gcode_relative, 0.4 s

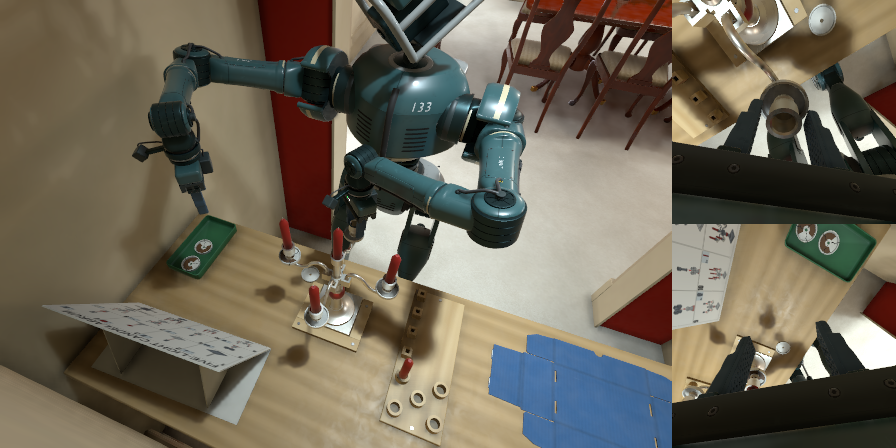R 437 -339 361, 0 -1 -100, -74 -67 1, 66. L 271 -17 241, 4 0 -100, -67 -74 -3, 46. Base. Camera 840 176 961, -59 -26 -77, -41 91 1

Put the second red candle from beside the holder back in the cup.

T2 G91 G1 X19.1 Y10.8 Z69.8 A-0.1 B0.0 C2.0 S45.6
